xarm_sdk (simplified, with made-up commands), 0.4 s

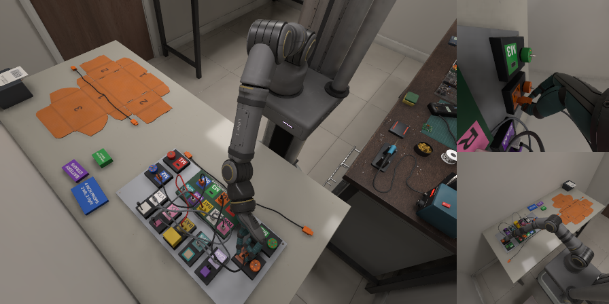R 599 273 48, 70 15 -70, -9 99 12, 5, tips 15 27 104, 13 52 105, 6 38 53. Base. Camera 748 312 696, -45 -36 -82, -67 74 5
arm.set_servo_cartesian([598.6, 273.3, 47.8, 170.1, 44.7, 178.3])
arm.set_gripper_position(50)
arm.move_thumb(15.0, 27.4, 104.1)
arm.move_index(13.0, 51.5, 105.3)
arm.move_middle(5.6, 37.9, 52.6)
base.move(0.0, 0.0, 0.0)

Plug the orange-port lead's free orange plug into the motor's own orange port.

arm.set_servo_cartesian([597.9, 272.4, 44.3, 169.3, 45.0, 176.7])
arm.set_gripper_position(0)
arm.move_thumb(19.0, 51.4, 93.1)
arm.move_index(17.8, 27.2, 94.2)
base.move(0.0, 0.2, 0.0)
